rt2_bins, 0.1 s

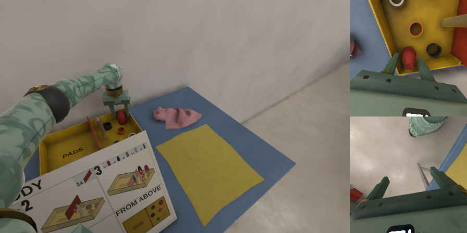R 306 -300 231, 0 0 -100, 0 100 0, 110. L 548 529 60, -1 1 -100, -57 82 2, 51. Base. Head 26 41. Camera 132 37 562, 68 33 -66, 43 -90 0

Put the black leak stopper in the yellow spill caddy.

0 128 128 128 128 128 128 0 127 128 140 128 128 128 137 128 128 128 128 128
